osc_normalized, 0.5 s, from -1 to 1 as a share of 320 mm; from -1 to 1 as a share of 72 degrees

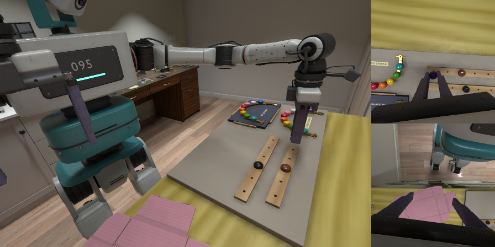R 305 -139 1053, 0 0 -100, 0 100 0, 128. L 550 423 894, 0 0 -100, 34 -94 0, 24. Base. Camera 666 -126 1221, -67 58 -47, 69 71 -10

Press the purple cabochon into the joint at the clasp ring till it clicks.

[0.000, 0.000, 0.000, 0.000, 0.000, 0.000, -1.00, -0.192, 0.274, 0.031, 0.003, -0.001, -0.006, 1.00, 0.000, 0.000, 0.000]
